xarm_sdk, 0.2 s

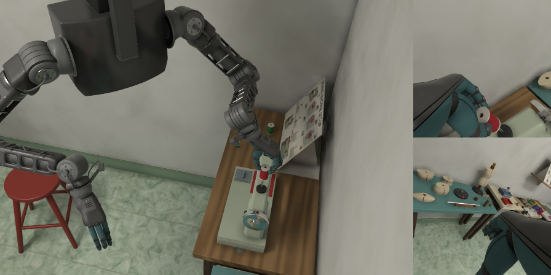R 373 -258 269, 0 0 -100, 100 -1 0, 96, tips 15 -12 123, 21 106 124, 4 106 125, -13 107 122. L 478 301 340, 3 0 -100, -71 -70 -2, 24, tips 15 -27 124, 23 -65 125, 6 -66 125, -11 -43 56. Base. Camera 1165 -375 1355, -62 39 -68, 52 85 2
right.set_servo_cartesian([373.0, -258.2, 269.2, -179.9, -0.1, 89.6])
right.set_gripper_position(850)
right.move_thumb(15.0, -12.0, 123.1)
right.move_index(21.1, 105.7, 124.2)
right.move_middle(4.0, 106.3, 125.3)
right.move_ring(-12.5, 106.7, 121.6)
left.set_servo_cartesian([477.7, 300.6, 339.6, -178.8, -0.9, -45.3])
left.set_gripper_position(212)
left.move_thumb(14.6, -26.8, 124.0)
left.move_index(23.4, -65.0, 125.4)
left.move_middle(5.9, -66.4, 125.1)
left.move_ring(-10.8, -42.8, 55.6)
base.move(0.0, 0.0, 0.0)

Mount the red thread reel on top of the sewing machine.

right.set_servo_cartesian([373.2, -258.1, 269.2, -179.9, -0.1, 89.6])
left.set_servo_cartesian([477.7, 300.6, 316.6, -178.8, -1.0, -45.3])
left.set_gripper_position(84)
left.move_thumb(17.1, -42.8, 119.9)
left.move_index(22.1, -55.8, 122.9)
left.move_middle(5.8, -60.1, 122.8)
left.move_ring(-10.3, -42.7, 56.0)
